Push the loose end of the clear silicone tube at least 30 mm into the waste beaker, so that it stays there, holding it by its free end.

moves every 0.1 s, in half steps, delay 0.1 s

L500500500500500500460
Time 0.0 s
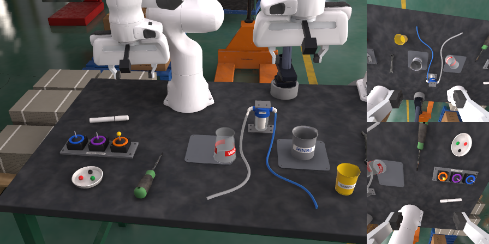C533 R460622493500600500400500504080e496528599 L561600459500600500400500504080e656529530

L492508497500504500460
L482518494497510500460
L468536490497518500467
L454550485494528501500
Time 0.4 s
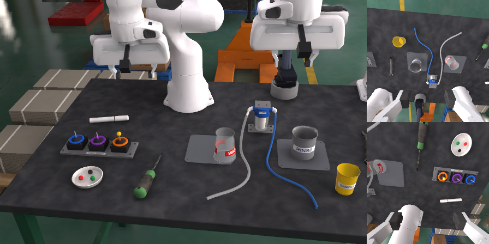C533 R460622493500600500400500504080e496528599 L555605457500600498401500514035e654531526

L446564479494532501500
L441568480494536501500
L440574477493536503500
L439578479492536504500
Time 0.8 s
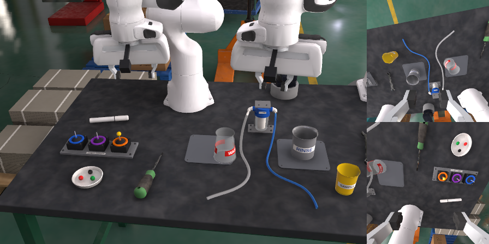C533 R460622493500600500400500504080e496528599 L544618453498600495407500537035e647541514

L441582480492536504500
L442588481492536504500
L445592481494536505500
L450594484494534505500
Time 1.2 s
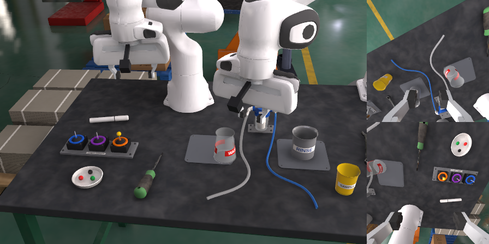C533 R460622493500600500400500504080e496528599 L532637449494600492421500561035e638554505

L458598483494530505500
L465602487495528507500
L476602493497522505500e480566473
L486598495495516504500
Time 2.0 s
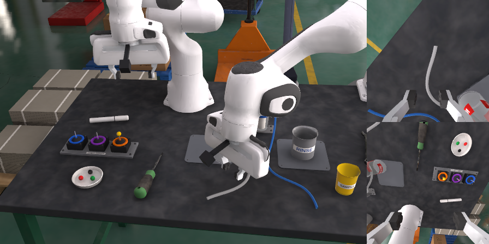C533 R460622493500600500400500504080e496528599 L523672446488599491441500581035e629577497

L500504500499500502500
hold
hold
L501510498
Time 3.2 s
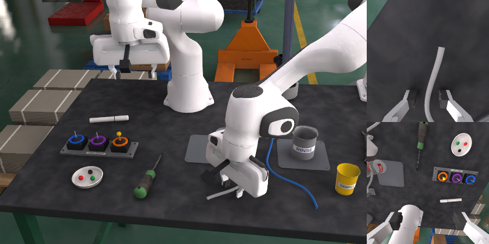C533 R460622493500600500400500504080e496528599 L524686446487599491441500580035e626585496

L500500500498500499465
hold
L500500500500500500500
hold
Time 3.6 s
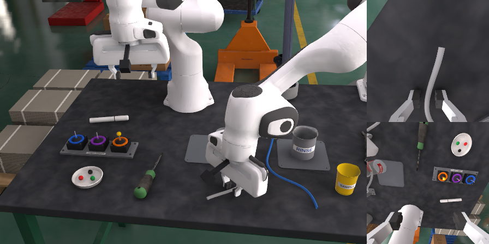C533 R460622493500600500400500504080e496528599 L524686445488599490441500580007e626585496

hold
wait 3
L501482506501504498500
L503460510503510495500
L504434512506518492500
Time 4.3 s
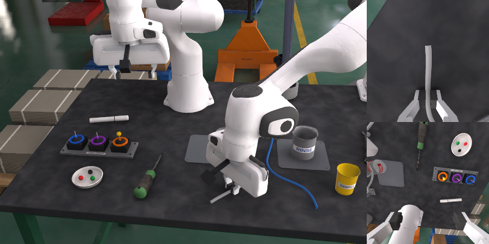C533 R460622493500600500400500504080e496528599 L524683446488599491443501582007e627582496

L506420519509524487500
L507414522510528483500
L505420523508530481500e503474510
L505434523508530481500
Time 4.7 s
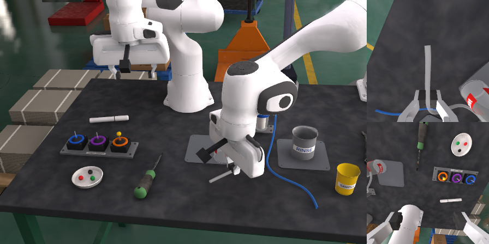C533 R460622493500600500400500504080e496528599 L525667450497600498459501591007e629574498

L507442522507530480500
L504452522506532477500
L503458520505532479500
L504464522505530479500
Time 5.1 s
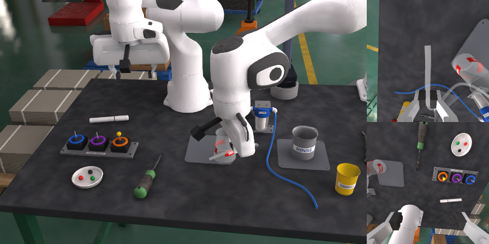C533 R460622493500600500400500504080e496528599 L526655455512599502482500598007e626572501

L505468521501530478500
L502474521499532480500
L502478518498532479500
L503482517498532479500
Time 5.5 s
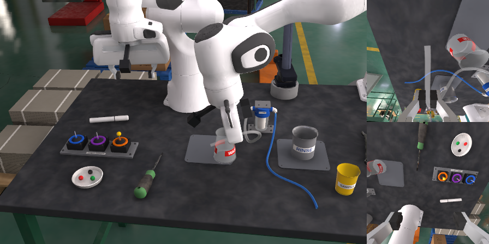C533 R460622493500600500400500504080e496528599 L527648459526597498506500600007e621573506

L503484520496532478500
L503486517495530479500
L501488520494530481500
L501492516491532481500
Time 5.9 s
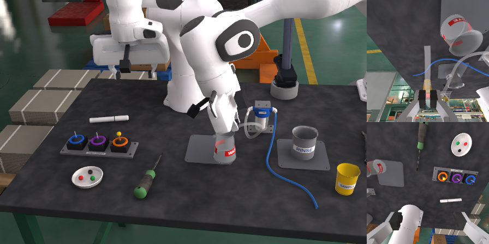C533 R460622493500600500400500504080e496528599 L528645463539591488530500595007e617573511

L501494516491532481500
L501494516491530481500
L500494517490530483500
L500498517487532484500
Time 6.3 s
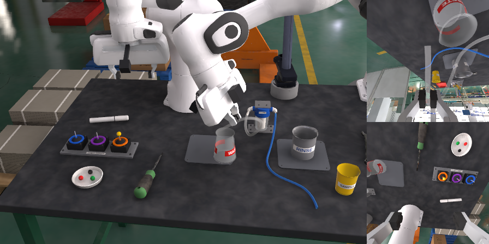C533 R460622493500600500400500504080e496528599 L528643467546584472552500586007e615570515

L501498516487532484500
L500500517487532484500
L500500514486530485500
L500500514486530488500
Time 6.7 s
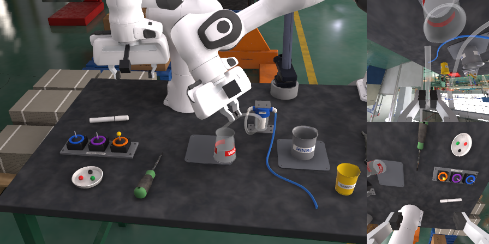C533 R460622493500600500400500504080e496528599 L528643471546573450573500568007e614566519

L501500513487528491500e508480506
L499500512490520493500
L500500507492514494500
hold
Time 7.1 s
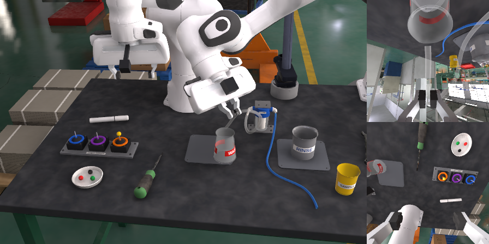C533 R460622493500600500400500504080e496528599 L528643473542567438583500556007e616562520

hold
L501500498
hold
L499502502
L497514505
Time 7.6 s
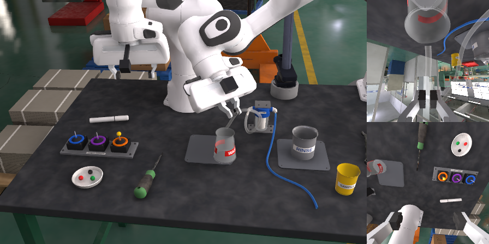C533 R460622493500600500400500504080e496528599 L528643473541566437584500555007e616562521

L493528510
L494538513
L491540516498502499500
L488544516
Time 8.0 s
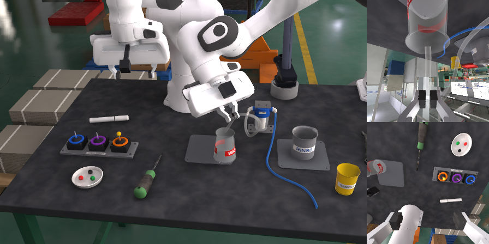C533 R460622493500600500400500504080e496528599 L527649475541566437584500555007e613566521

L490544515
L491538513
L492530511
L497518508
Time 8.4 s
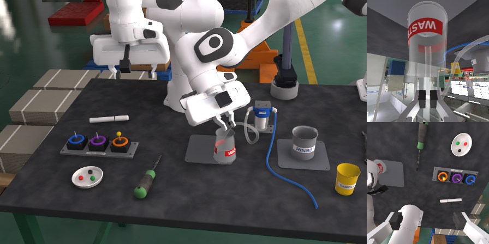C533 R460622493500600500400500504080e496528599 L525658478541565436584500554007e610572522

L499506502
hold
hold
L500500500501500498517
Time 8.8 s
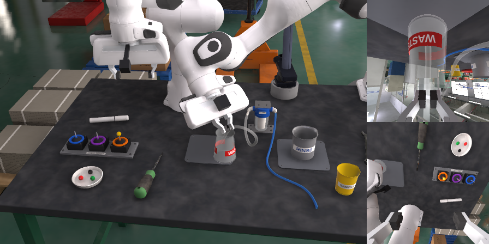C533 R460622493500600500400500504080e496528599 L524660479541565436584500554007e609572522

hold
hold
hold
L500500500502500501500
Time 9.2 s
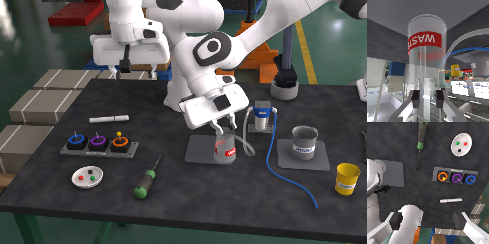C533 R460622493500600500400500504080e496528599 L524660479541565437584499554024e609572522

L498500503507500505500
L493500507513500509500
L489500512521500515500
L485502514529500518500
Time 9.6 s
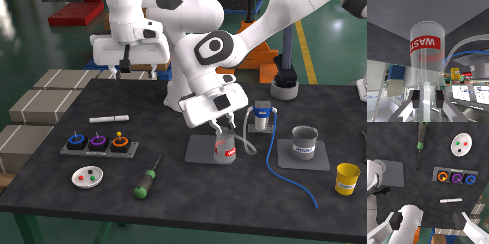C533 R460622493500600500400500504080e496528599 L522660481535576445584500554024e612570519

L483502517532500520500
L483502517532500520500
L483500517534500522500
L484502518534500522500e529500462
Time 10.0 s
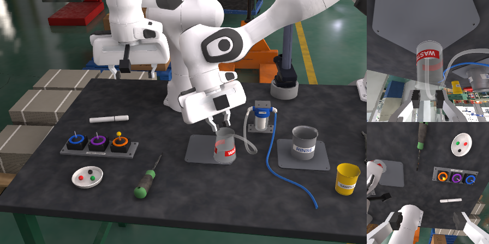C533 R460622493500600500400500504080e496528599 L519661485524589462585500553024e617568514

L483500517534498522500
L483498517535500520500
L483480517531500519500
L484458516529500518540
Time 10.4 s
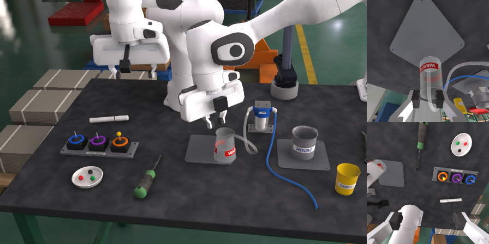C533 R460622493500600500400500504080e496528599 L515659488510598484584500554024e623568507

L487438515524500515540
L491428509517500510540
L491432509510500507540
L495448504507498505535
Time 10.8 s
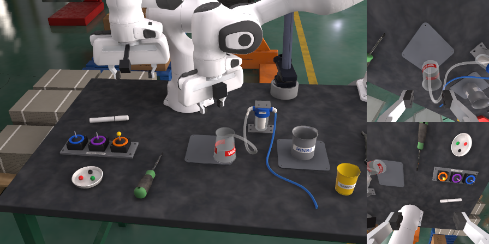C533 R460622493500600500400500504080e496528599 L513645491502600497585500553059e628564505

L498470503506500502500
hold
hold
hold
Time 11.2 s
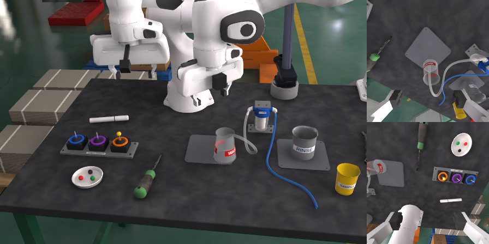C533 R460622493500600500400500504080e496528599 L513641491501600500585499553080e629563505

hold
hold
hold
hold
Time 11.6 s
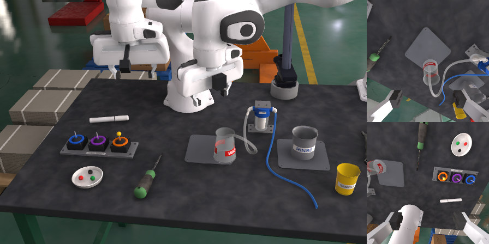C533 R460622493500600500400500504080e496528599 L513641491501600500585499553080e629563505

hold
hold
hold
hold
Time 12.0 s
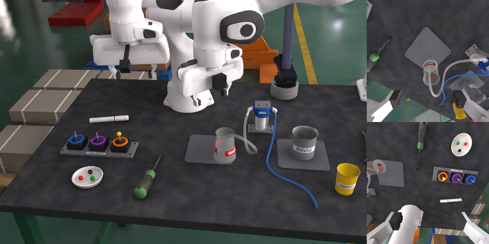C533 R460622493500600500400500504080e496528599 L513641491501600500585499553080e629563505

done
